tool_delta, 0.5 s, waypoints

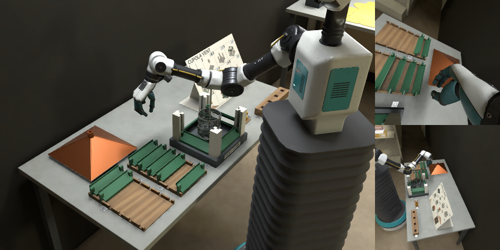R -161 1014 1511, 15 99 7, -83 17 -54, 14, tips 15 32 124, 24 61 125, 6 62 126, -10 40 66, -21 39 59. Base. Camera 1222, 0 58 81, 100 -1 0

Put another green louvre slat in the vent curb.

R502499499500500500501t500500500i500501500m500501500r500500499l500500500 B500497506
